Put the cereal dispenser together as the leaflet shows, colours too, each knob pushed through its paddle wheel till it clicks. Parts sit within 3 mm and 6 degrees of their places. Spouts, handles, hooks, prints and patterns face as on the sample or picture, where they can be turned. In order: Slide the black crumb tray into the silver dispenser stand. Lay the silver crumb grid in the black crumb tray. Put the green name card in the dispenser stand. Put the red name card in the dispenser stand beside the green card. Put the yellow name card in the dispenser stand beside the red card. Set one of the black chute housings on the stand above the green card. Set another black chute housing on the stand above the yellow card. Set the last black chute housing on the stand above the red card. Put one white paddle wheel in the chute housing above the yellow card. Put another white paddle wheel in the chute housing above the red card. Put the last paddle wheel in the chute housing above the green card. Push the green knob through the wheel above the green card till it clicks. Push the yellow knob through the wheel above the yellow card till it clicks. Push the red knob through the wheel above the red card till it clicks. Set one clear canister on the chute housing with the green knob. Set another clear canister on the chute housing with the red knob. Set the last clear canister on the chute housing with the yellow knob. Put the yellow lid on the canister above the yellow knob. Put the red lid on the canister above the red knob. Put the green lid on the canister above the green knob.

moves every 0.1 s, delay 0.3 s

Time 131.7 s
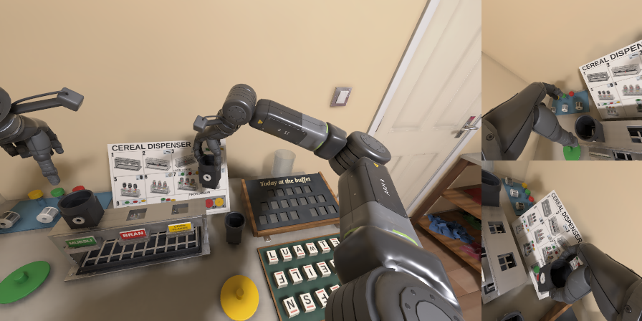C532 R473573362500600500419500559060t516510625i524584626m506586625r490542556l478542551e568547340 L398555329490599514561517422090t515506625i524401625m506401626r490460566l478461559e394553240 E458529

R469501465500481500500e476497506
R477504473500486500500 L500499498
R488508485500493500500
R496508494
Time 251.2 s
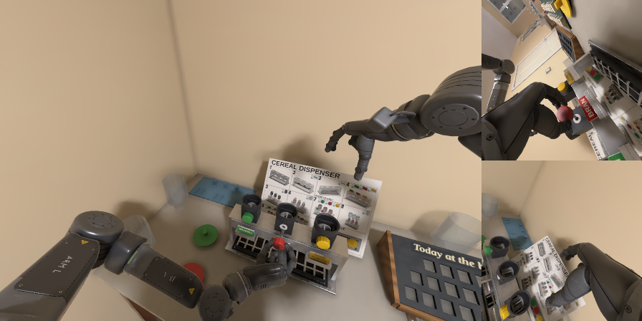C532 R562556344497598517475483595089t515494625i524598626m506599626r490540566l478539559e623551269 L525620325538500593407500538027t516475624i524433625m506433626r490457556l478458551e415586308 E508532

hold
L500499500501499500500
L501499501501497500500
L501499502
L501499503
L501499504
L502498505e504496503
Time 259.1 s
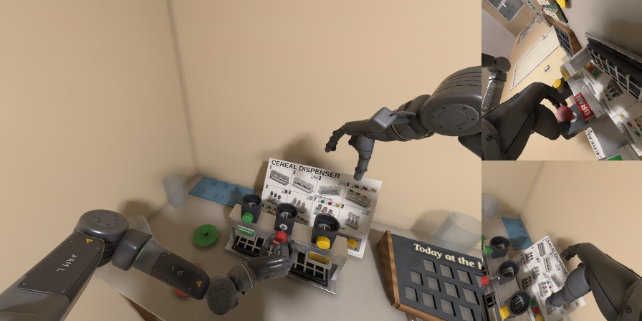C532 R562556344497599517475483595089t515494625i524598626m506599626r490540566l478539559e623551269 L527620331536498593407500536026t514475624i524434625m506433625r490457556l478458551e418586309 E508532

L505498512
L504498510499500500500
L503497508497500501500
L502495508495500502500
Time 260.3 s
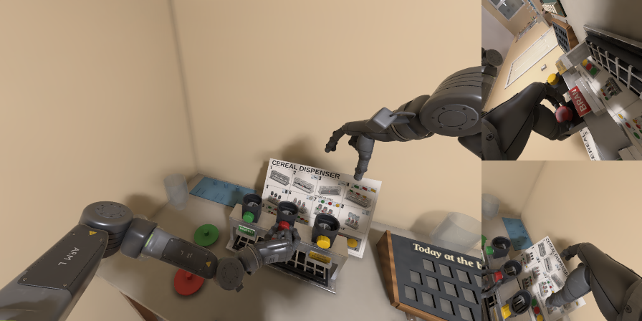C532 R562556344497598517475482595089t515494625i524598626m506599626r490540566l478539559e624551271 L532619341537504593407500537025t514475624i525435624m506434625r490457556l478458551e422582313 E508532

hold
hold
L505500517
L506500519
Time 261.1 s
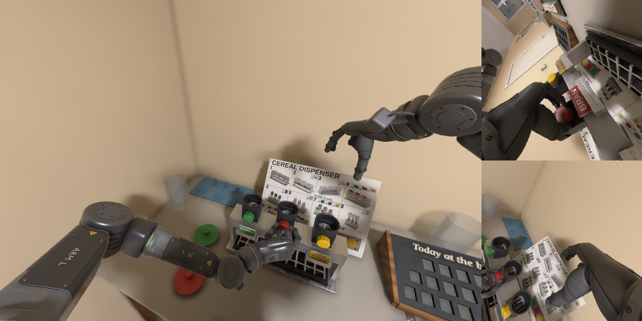C532 R562556344498598517475482595089t515494625i524598626m506599626r490540566l478539559e624551272 L533619342537504593407500537025t512476624i524436624m506434624r490457556l478458551e423583314 E508532

L501501508502499500500e501499501
L499502502503499499500e500502499
L496502495503500499500
L495502491503500499500
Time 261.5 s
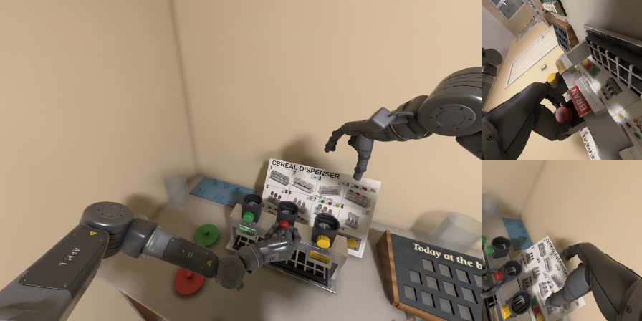C532 R562556344497598517475483595089t515494625i524598626m506599626r490540566l478539559e624551271 L532619341537503593407500537025t512476624i524436624m506434625r490457556l478458551e422583313 E508532

L495501489503500499500t507462485i497515495m499519492
L495500490t505470490i498512497m499516494
Lt504469489i498513496m499516493
Lt504466487i497517494m499519492
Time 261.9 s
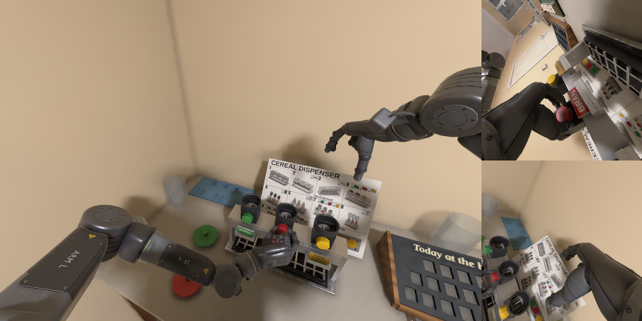C533 R562557344497599517475483595089t515494625i524598626m506599626r490540566l478539559e623551269 L530620337536498593407500536026t513475624i524435625m506433625r490457556l478458551e420585310 E508532

Lt504462484i497519493m499521490
Lt505460483m500522490
hold
Lt504461483
hold
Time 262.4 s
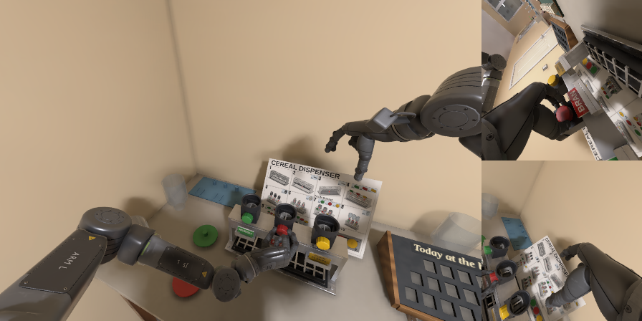C533 R562557343497599517475483595089t515494625i524598626m506599626r490540566l478539559e623551268 L529620337536498593407500536025t514474624i525434625m505433626r490457556l478458551e419585309 E508532

hold
L499499497t501479494i497510497m499512496
L501499500t501500500i499500500m500501500
L501499501t500501500i500499500m500499500
Lt500501500i501498500m500498500
Li501498500m500498500
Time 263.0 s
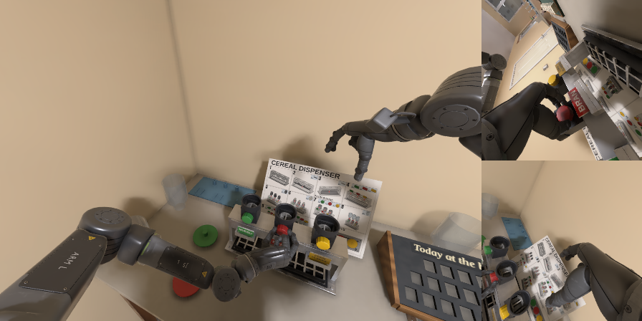C533 R562557343497599517475483595089t515494625i524598626m506599626r490540566l478539559e623551268 L529620337536497593407500536026t514475624i525434625m507433626r490457556l478458551e419585309 E508532

L498499499t500501500i500497500m500497500
L496499494t501507500i499492500m500493500r500500503l501502502
L495499488t501512499i499488500m500488499r500501504l500501503
L494499478t501509500m499491499r500502507l501502505e498503498
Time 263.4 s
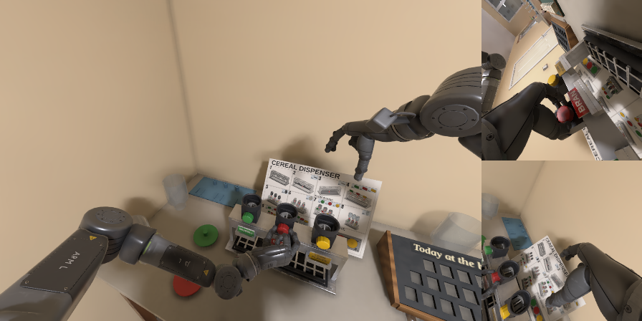C532 R562557344497598517475483595089t515494625i524598626m506599626r490540566l478539559e623551269 L530620338536498593407500536031t514478625i526432625m507431626r490457556l478458551e420585310 E508532

L496499471t500504500i499495500l500501504e501505498
L512499472r500500503e516510501
L530499478r500500502l500500502e533513503
L541499482r500500502e543514503
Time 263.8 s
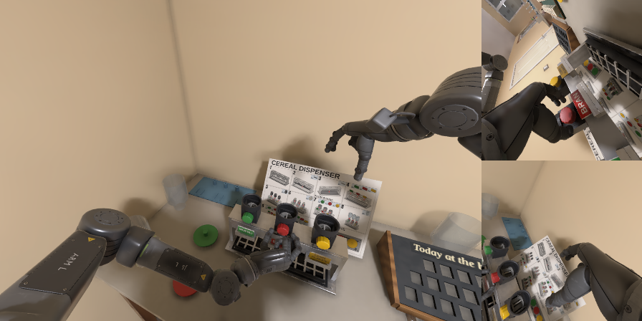C532 R562557344497599517475483595089t515494625i524598626m506599626r490540566l478539559e623551269 L529620332536498593407500536053t515488624i525420626m507419625r490459562l478460555e419586309 E508532

L544499484l500500502e546513501
L544500486r500500502e546512499
L540499490500499500500l501500501e542509497
L530498502e530502499
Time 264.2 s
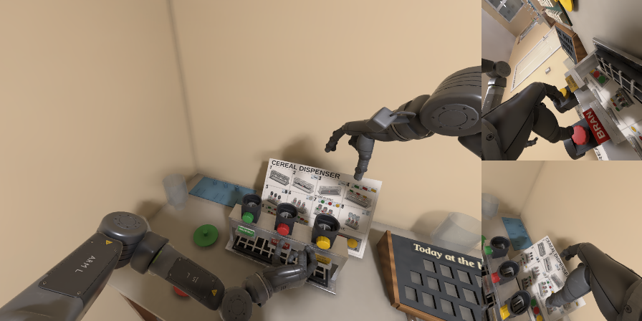C532 R562556344497598517475483595089t515494625i524598626m506599626r490540566l478539559e623551269 L541620323536498593407500536054t515488624i524419626m506419625r490459565l478460558e434592311 E508532

L519498514l501501501
L509499517
L504499512
L501499505
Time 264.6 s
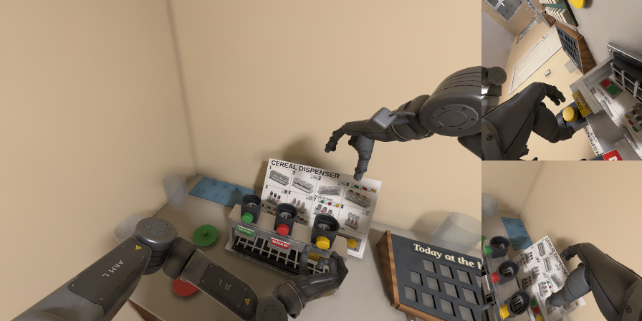C532 R562556344497598517475483595089t515494625i524598626m506599626r490540566l478539559e622551270 L556620322535498594406500535054t515488624i524419626m506419625r490459566l479460559e446593310 E508532

hold
hold
hold
hold
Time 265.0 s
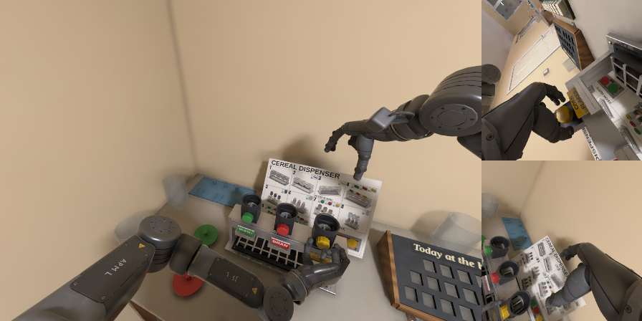C532 R562556344497599517475483595089t515494625i524598626m506599626r490540566l478539559e623551269 L558620327535498594406500535054t515488624i524419626m506419625r490459566l479461560e447593310 E508532

Lt500495500i500505500m500505500
L498499500500501500500
Lt500495500i500505500m500505500
L499499499t500496500i500506500m500505500
Lt500496500i500506500m500505500
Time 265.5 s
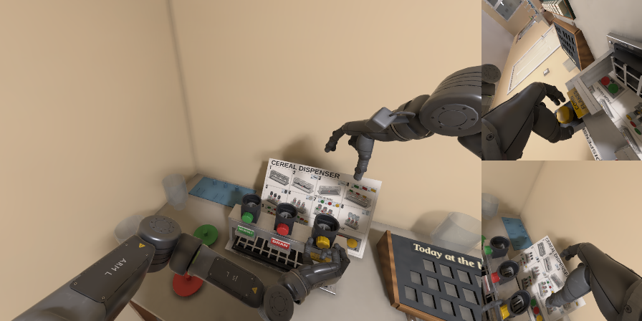C532 R562556344497598517475483595089t515494625i524598626m506599626r490540566l478539559e623551269 L558620327535498593407500535049t515485624i524422626m506421625r490459566l479461560e447593311 E508532

Lt500496500i500506500m500505500
Lt500496500i500506500m500505500
Lt500496500i500506500m500505500
L498499497t500495500i500506500m500505500
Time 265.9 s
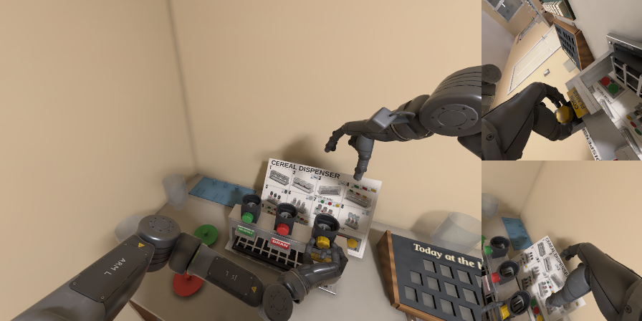C532 R562556344497598517475483595089t515494625i524598626m506599626r490540566l478539559e623551269 L558620327536498593407500536038t515481624i524428626m506427625r490459566l479461560e447592311 E508532

L497499496t500500499i500501500m500505500
L497499495t500490498i499506498m500504499r500500499l500500499
L497498495t502474492i498514495m500510495r500500497l500500498
L497498496t504461484i497521492m499517491l501500497
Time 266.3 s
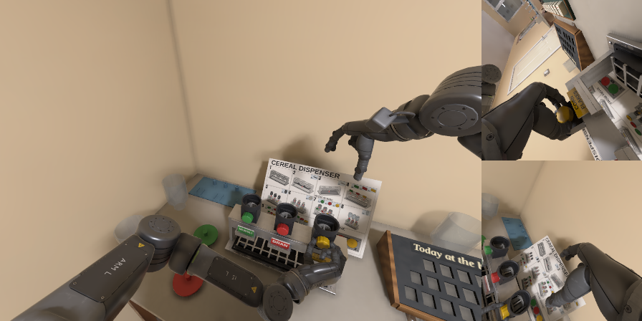C532 R562556344497598517475483595089t515494625i524598626m506599626r490540566l478539559e623551269 L558620326536498593407500536029t515478625i524434626m506433626r490459566l479461560e447593310 E508532

Lt504459483i496522492m499519491r500500497
Li496523491m499520491r500500497l501500497
Lr500500497
Lr500500497l500500498
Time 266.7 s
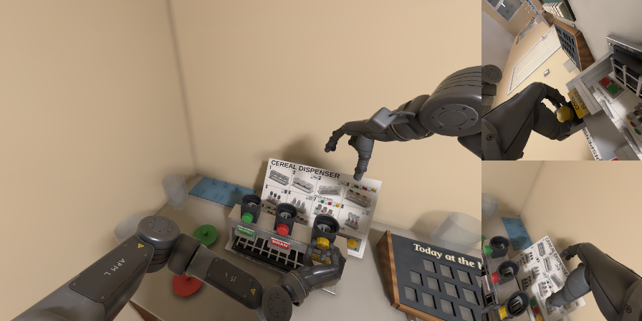C532 R562557343497599517475483595089t515494625i524598626m506599626r490540566l478539559e622551269 L557620325536498593407500536025t515475624i525435626m506433625r490459564l479461557e446593310 E508532

Lr500500497l500500498
hold
Lt505460482r500499497l500499498
hold
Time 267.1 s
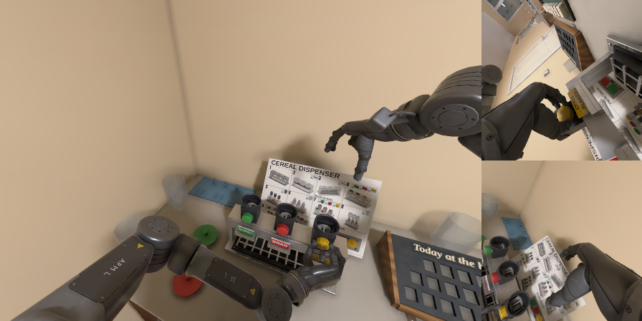C532 R561556343497598517475483595089t515494625i524598626m506599626r490540566l478539559e622551269 L557620325536498593407500536025t515475624i526436626m506434625r490460561l479461555e446593310 E508532

L499498497
L500498500r499499499l500499499
L502497503499500500500
L503496506497500501500
L503496508496500501500i494523491r500499499l500499499
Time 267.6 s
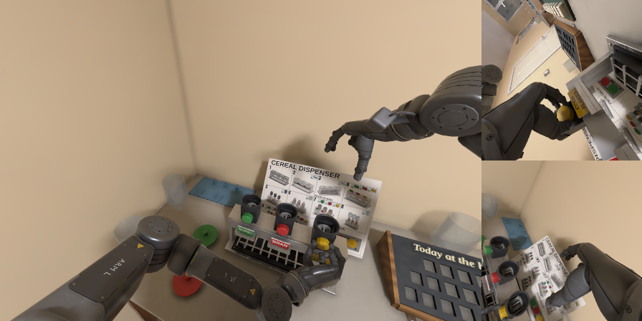C532 R562556343497598517475483595089t515494625i524598626m506599626r490540566l478539559e622551269 L557620326536498593407500536025t515474624i526436626m506433625r491459557l479460552e446593310 E508532

L503496509497500501500
L504498512498500501500
L504499514e504492503
L505499517500499500500t506459482i496521492
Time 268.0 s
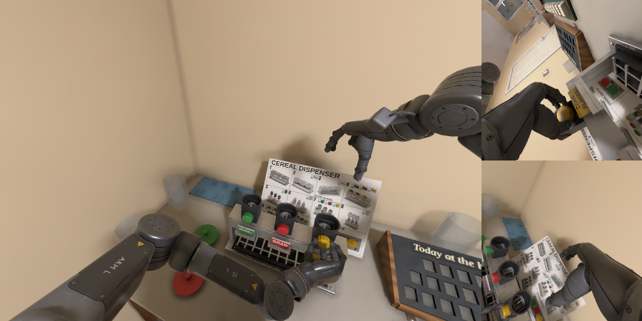C532 R562556344497598517475483595089t515494625i524598626m506599626r490540566l478539559e623551270 L559620328536502593407500536025t514475624i525436625m506434625r490458556l478459551e447591312 E508532

L506499520
hold
L505499520
hold
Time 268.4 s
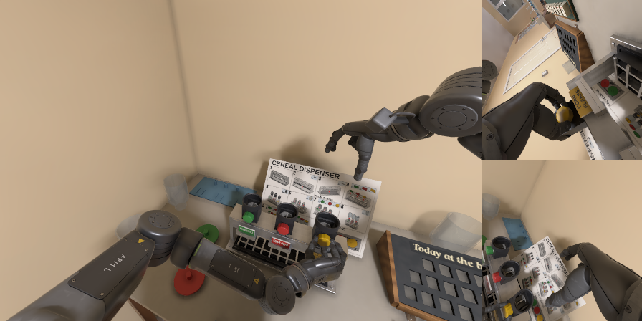C532 R562556344497598517475482595089t515494625i524598626m506599626r490540566l478539559e624552271 L560620329537504593407500537025t513476624i523437625m505435625r490457556l478458551e449590314 E508532

hold
hold
hold
L503500516502499500500
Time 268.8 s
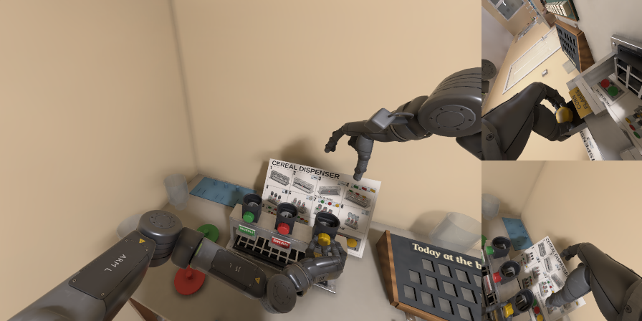C532 R562556345498598517475483595089t515494625i524598626m506599626r490540566l478539559e624552271 L560620330537504593407500537025t513477624i522437625m505436624r490457556l478458551e450590314 E508532

L501501512503499499500
L499502507503499499500
L497502501504499499500
L496502498504500499500
L495502496503500499500
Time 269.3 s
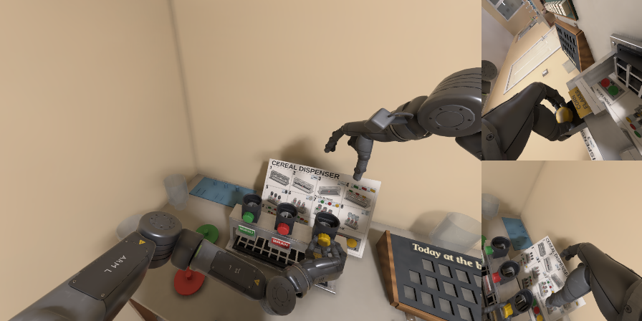C532 R562556345497598517475483595089t515494625i524598626m506599626r490540566l478539559e623552271 L560620329536502593407500536025t513477624i522437625m505435624r490457556l478458551e449591313 E508532

L496500496
L497498497501500499500
hold
hold
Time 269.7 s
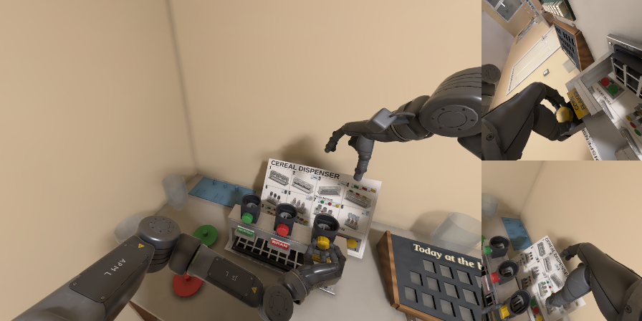C532 R562557344497599517475483595089t515494625i524598626m506599626r490540566l478539559e623551269 L558621326536499593407500536025t514476624i522436625m505435625r490457556l478458551e447593310 E508532

hold
Lt504459482i498522491
hold
hold
L499499500t501478494i498511496m500510496
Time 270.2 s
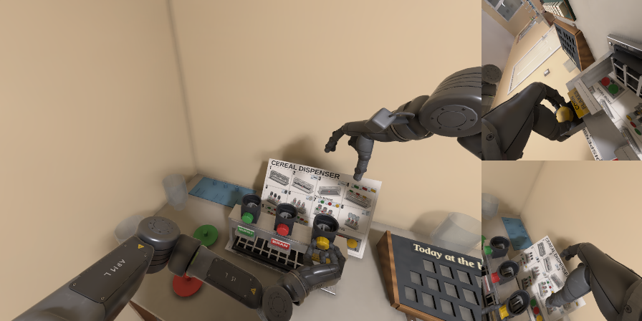C532 R562557344497598517475483595089t515494625i524598626m506599626r490540566l478539559e623551269 L558621326536498593407500536025t514476624i523436625m505435625r490457556l478458551e447593310 E508532

L500499502t500501500i499500500m500501500
Li499499500m500499500
Lt500501500i499498500m500499500
Lt500501500i499498500m500498500
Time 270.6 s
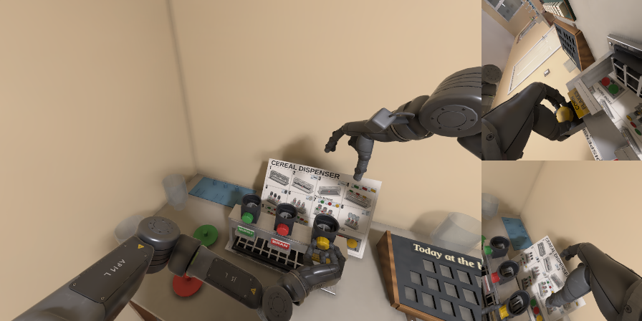C532 R562557344497598517475483595089t515494625i524598626m506599626r490540566l478539559e623551269 L558621326536498593407500536026t514476624i524436625m505434625r490457556l478458551e447593310 E508532

Lt500502500i499498500m500498500
L497499496t501506500i500491500m500491500r500500503l500501503
L495499490t501509500i500484500m501487500r500501504e500500501
L492499482i501488500m501490500r500502507l501502506e499502500
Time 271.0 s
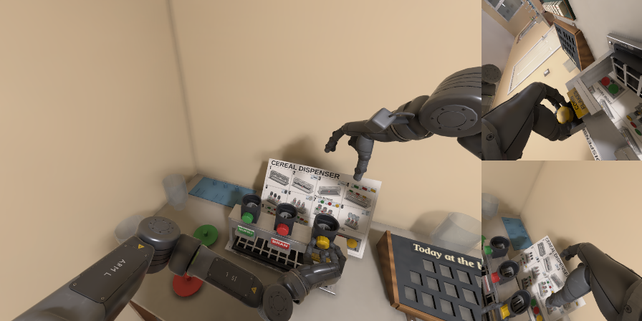C532 R562557344497598517475483595089t515494625i524598626m506599626r490540566l478539559e623551269 L558621327536498593407500536031t514479624i523433626m505432625r490457556l478458551e447593310 E508532

L490498477t500504500i500495500l500501504e497504498
L490499479t500501500r500500503l500500503e497505497
L493499485r500500502l500500502
L496500493r500500502l501501502
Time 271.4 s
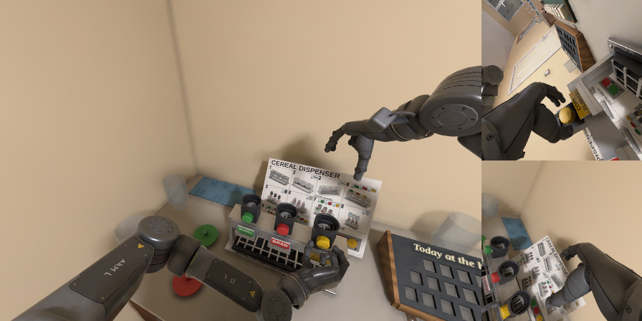C532 R562556344497599517475483595089t515494625i524598626m506599626r490540566l478539559e623551269 L556620323536498593407500536052t515487624i523419626m506420626r490459560l478460554e446593310 E508532

Ll501500501
Lr500500502l501500501
hold
hold
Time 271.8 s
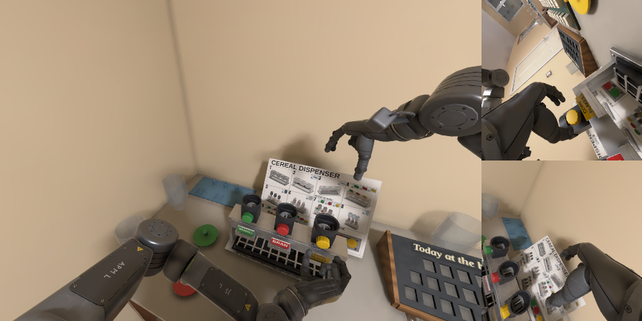C532 R562556344497598517475483595089t515494625i524598626m506599626r490540566l478539559e623551269 L554620317536498593407500536053t515488624i523419626m506419625r490459564l478461558e445595310 E508532

Lt500501501i501497500m500499500
Lt500512500i500484497m500491499r500501505l500500502
Lt500529496i499467491m500474495r498491529l500500515
Lt500540487i498464487m499464490r495457547l497481540
Lt499534483i498469485m498462484r495425536l492439538
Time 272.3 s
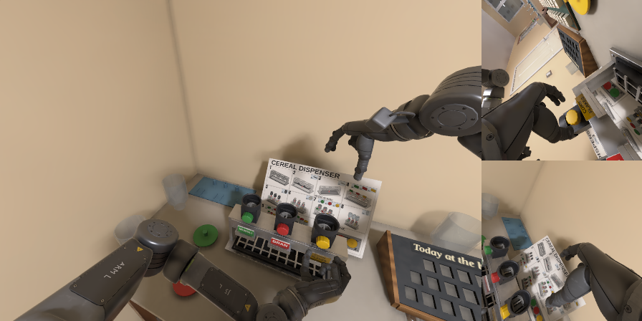C532 R562556344497598517475483595089t515494625i524598626m506599626r490540566l478539559e623551269 L554620317536498593407500536056t515489625i524417626m506419625r490459566l479461559e445595309 E508532

Li499482489r497428510l490419509
Lt500508492r502456493l492439486
Lt501503497r503479491l499475484
Lm500499499r502489494l501491490
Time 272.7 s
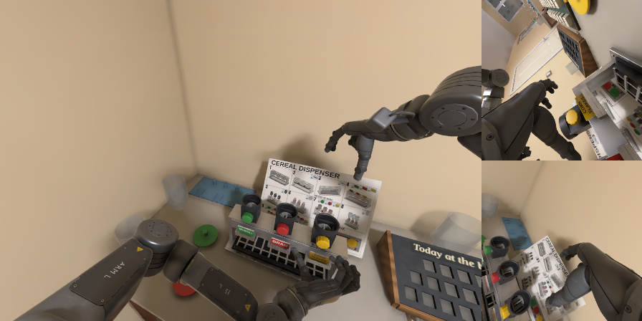C532 R562556344497598517475483595089t515494625i524598626m506599626r490540566l478539559e623551269 L554620317536498593407500536096t514532611i522375611m505377613r485403617l473421606e445595309 E508532

L496498499499499499500t501495505i499506505m500505505r501504504l503503503
L491498501498498498500t500489509i499512510m500511510r500511509l502505506
L482498503496495496500t500488509i500512510m500512510r500511509l502508508
L472498507493492494500t500492506i500502501m500501500r500503503l501503503
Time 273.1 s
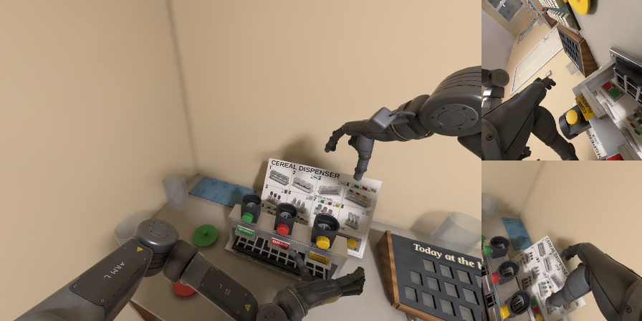C532 R562556344497598517475483595089t515494625i524598626m506599626r490540566l478539559e623551269 L554620317536498593407501536096t515535608i521372608m504371609r488372607l470378587e445595309 E508532

L464497508490489492500t500486506i500507502m500504499r500502501l500502502e475508494
L460497510489487491500t500504497i500503502m500503502e472506494
L458496510488487491500t500505497i500502502m500503503
L458496510488487491500t500504498i500500501m500502503
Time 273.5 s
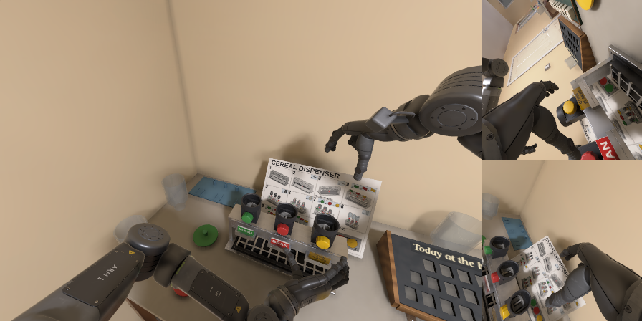C532 R562556344497598517475483595089t515494625i524598626m506599626r490540566l478539559e623551269 L543620320526505596404511526096t515521618i521382616m504380616r488382615l472385595e437598308 E508532

L457496511488487491500t500498501m500501501
L458497511489487491500t500489505i500507503m500504501e471502490
L457497511489487491500t501474508i500515505m500508502e471499491
L457496511488487490500t500502500i500498499m500499500e471498490
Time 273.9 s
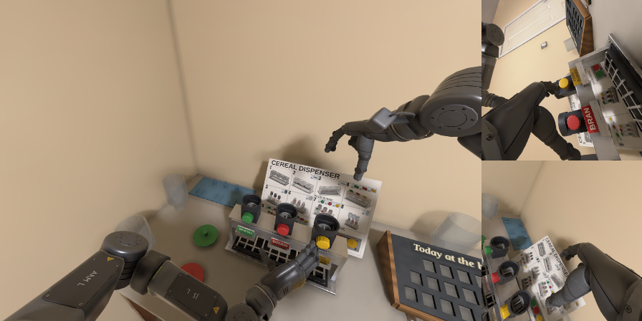C532 R562557344497598517475483595089t515494625i524598626m506599626r490540566l478539559e623551269 L526620324510519598404526505096t515523616i521384618m504384619r488383615l472386595e425600304 E508532

L457496511488487490500e470497489
L458496511489487491500e471495488
L458497511489487491500e471493488
L457496512488487491500
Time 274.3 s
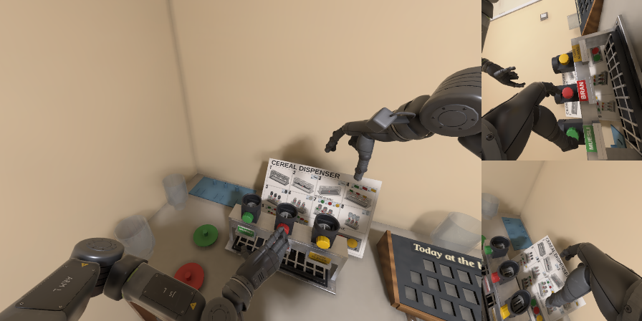C532 R562556344497598517475483595089t515494625i524598626m506599626r490540566l478539559e623551269 L508619329497535594409538483096t515517620i521387619m504385620r488383615l472386595e412599299 E508532

L457496513488487491500
L458496516488487491500
L460497519488487491500e474483490
L462496523488487491500e476480492
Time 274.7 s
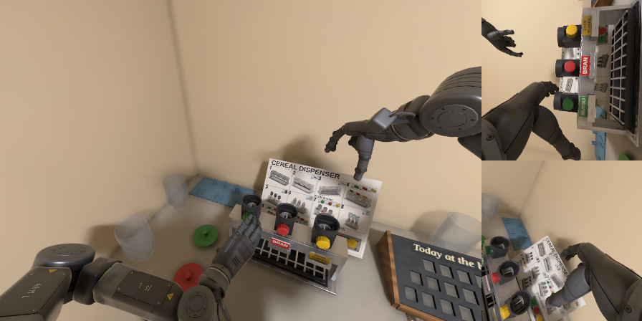C532 R562557344497598517475483595089t515494625i524598626m506599626r490540566l478539559e623551269 L491618333486551585420544460096t515523618i521384618m504384620r488383615l472386595e400596294 E508532

L463496528488487491500e479479493
L465496533488487491500e482480494
L467497537489487491500e486481496
L468496540489487491500
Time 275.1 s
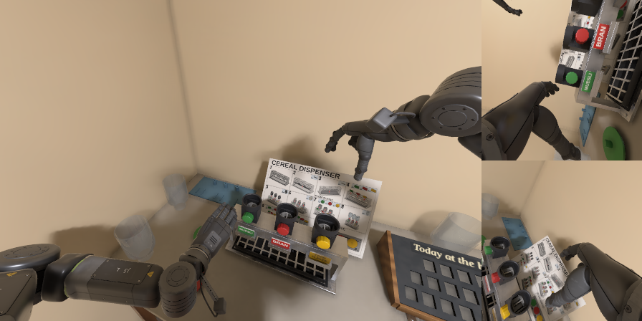C532 R562556344497598517475483595089t515494625i524598626m506599626r490540566l478539559e623551269 L475618342479567572435545439096t515523618i521384618m504384619r488383615l472386595e390588290 E508532

L469496541488487491500
L469496541488488491500
L468496542488487490500
L468497542489487490500
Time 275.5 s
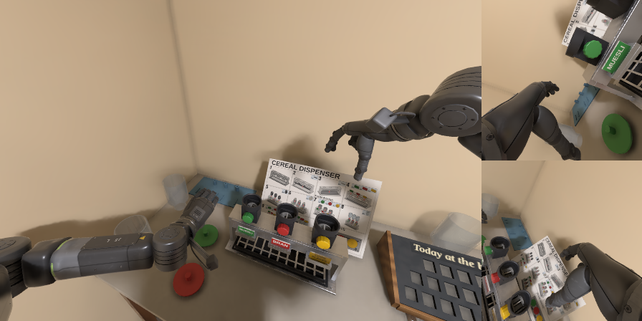C532 R562556344497598517475483595089t515494625i524598626m506599626r490540566l478539559e623551269 L463618355477578558451542424096t515523618i521384618m504384619r488383615l472386595e386582289 E508532

L469497541489487491500e503489508
L469497540489488491500e505488510
L468496540488488491500
L468497541488487491500
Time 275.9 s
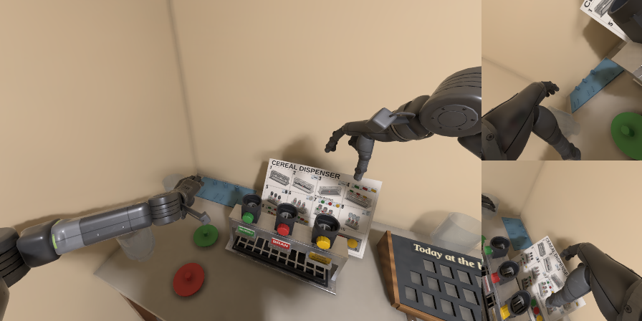C532 R562557344497599517475483595089t515494625i524598626m506599626r490540566l478539559e623551269 L449617374480591537474531409096t515523618i521384618m504384619r488383615l472386595e385576290 E508532

L468497541489487491500
L468497541489487491500
L468497539489488491500
L471497536490489492500
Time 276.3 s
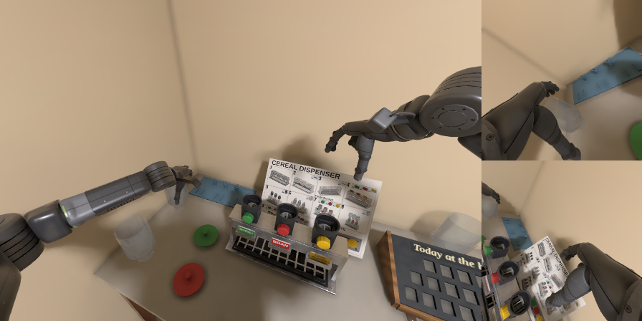C532 R562556344497598517475483595089t515494625i524598626m506599626r490540566l478539559e623551269 L437617388487597520492519402096t515523618i521384618m504384619r488383615l472386595e388573294 E508532

L477498529492491494500
L484498519495493496500
L491499509
L496498503
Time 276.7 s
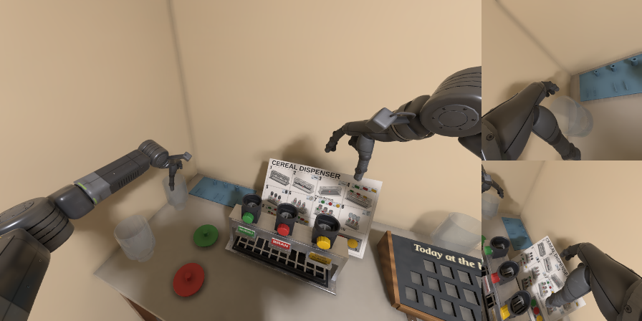C532 R562556343497599517475483595089t515494625i524598626m506599626r490540566l478539559e623551269 L425616404499600502510502401096t515523618i521384618m504384619r488383615l472386595e399570304 E508532

hold
hold
hold
hold
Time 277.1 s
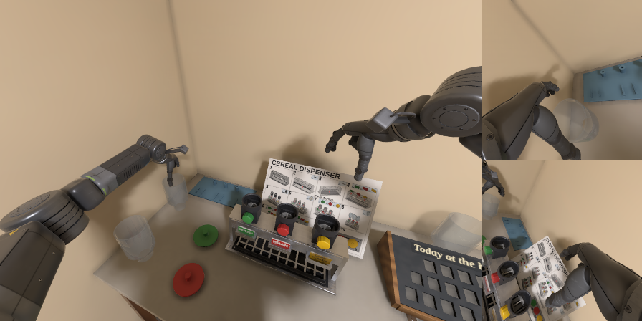C532 R562556343497598517475483595089t515494625i524598626m506599626r490540566l478539559e623551269 L422616407500600500513500401096t515523618i521384618m504384619r488383615l472386595e402570306 E508532

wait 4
L500499498
hold
hold
L501498499
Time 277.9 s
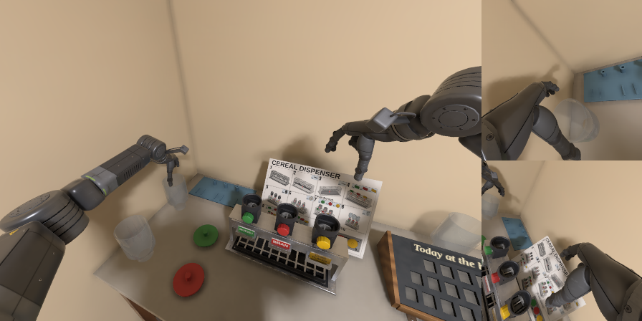C532 R562556343497599517475483595089t515494625i524598626m506599626r490540566l478539559e623551269 L422616406500600501513501401096t515523618i521384618m504384619r488383615l472386595e402570306 E508532

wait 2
L500504499499500500500
L500510498
L501519498
L501524499
L501522499
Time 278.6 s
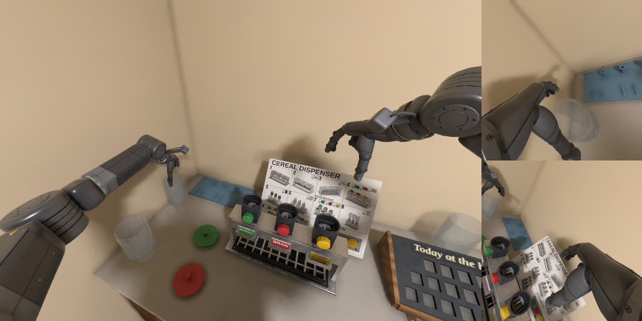C532 R562556343497599517475483595089t515494625i524598626m506599626r490540566l478539559e623551269 L422617406500600500514500401096t515523618i521384618m504384619r488383615l472386595e402570306 E508532

L500515499
L500507499
hold
hold
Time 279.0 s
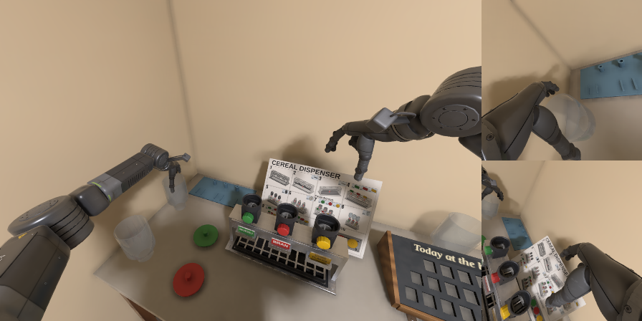C532 R562556343497599517475483595089t515494625i524598626m506599626r490540566l478539559e623551269 L423626406500600499513499401096t515523618i521384618m504384619r488383615l472386595e404575306 E508532

hold
Lt500495503i500504503m500505503r500504503l500505504
hold
Lt500495502i500505503m500505503r500505503l500505503
Lt500492504i500507504m500505503r500505503l500506504
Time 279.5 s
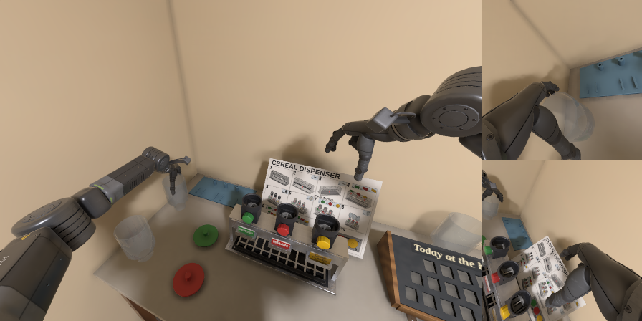C532 R562556343497599517475483595089t515494625i524598626m506599626r490540566l478539559e623551269 L423628406500600500513500401096t515523618i521384618m504384620r488383615l472386595e404575306 E508532

Lt500494503m500505503r500505503l500506504
Li500507503m500505502r500505503l500504503
L500499498500499500500t500499500i500502501m500506501r500506501l500503502
Lm500505500r500506501l500502501
